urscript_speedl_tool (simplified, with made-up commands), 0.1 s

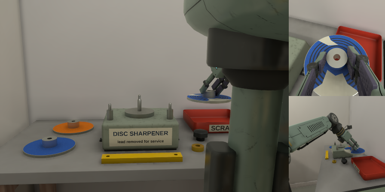R 236 134 897, -24 70 67, 94 0 34, 44. Camera 304, 0 18 98, 100 0 0

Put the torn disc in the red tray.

speedl(in_tool([0.032, 0.160, 0.164, -0.24, -0.03, 0.29]), a=5)
rq_move(190)
